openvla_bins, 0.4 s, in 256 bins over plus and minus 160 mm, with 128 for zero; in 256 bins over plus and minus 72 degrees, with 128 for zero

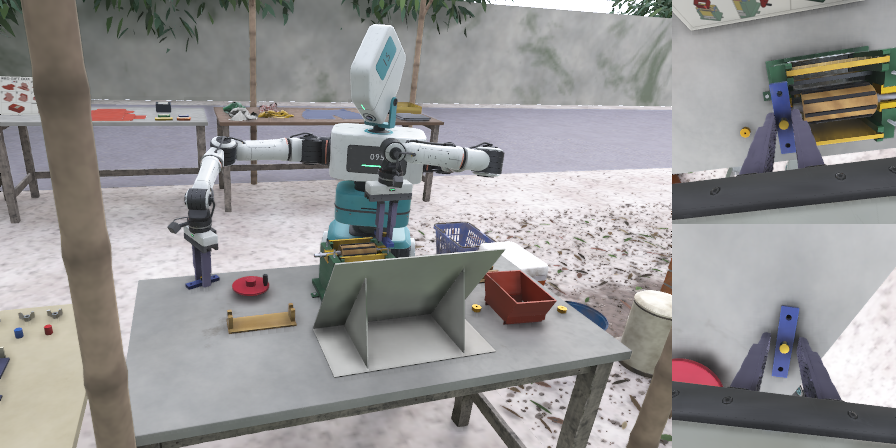R -405 169 1480, -5 93 37, -65 -31 69, 38. L 143 35 1445, -5 92 38, -96 6 -29, 21. Base. Camera 748, 5 -93 -37

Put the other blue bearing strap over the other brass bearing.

128 128 129 128 128 128 0 128 131 130 128 128 128 0 128 128 128
